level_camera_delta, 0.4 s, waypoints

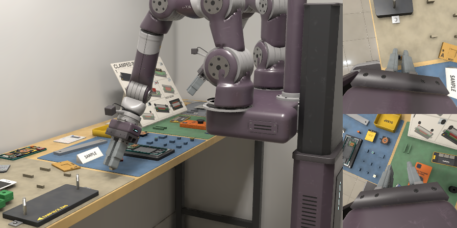R 79 288 1894, -62 79 -2, -2 1 100, 39. L -173 408 1313, -35 87 -35, -70 1 72, 15. Base. Camera 455, 0 20 98, 100 0 0

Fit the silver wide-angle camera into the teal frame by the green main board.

R500500500 L469480574508557488497 B500500500
